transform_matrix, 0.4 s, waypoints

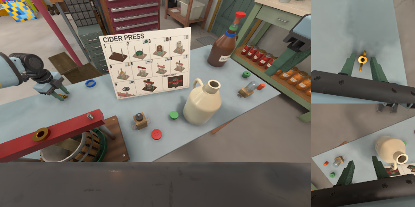R 452 -347 1050, 0 0 -100, -30 95 0, 46. L 573 509 775, -1 0 -100, 99 -17 -1, 38. Base. Head 0 56. Camera 201 0 1248, 56 0 -83, 0 -100 0
right matrix: -0.954 -0.300 0.001 0.452 -0.300 0.954 0.001 -0.347 -0.001 0.001 -1.000 1.050; gripper: 0.046
left matrix: 0.170 0.985 -0.008 0.573 0.985 -0.170 0.001 0.509 -0.001 -0.008 -1.000 0.775; gripper: 0.038
base: 0.000 0.000 0.000
head: 0.001 0.979

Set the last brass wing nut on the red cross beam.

right matrix: -0.954 -0.299 0.000 0.452 -0.299 0.954 0.002 -0.347 0.000 0.002 -1.000 1.050; gripper: 0.047
left matrix: 0.171 0.985 -0.008 0.573 0.985 -0.171 0.001 0.509 -0.001 -0.008 -1.000 0.776; gripper: 0.003
head: -0.001 0.979
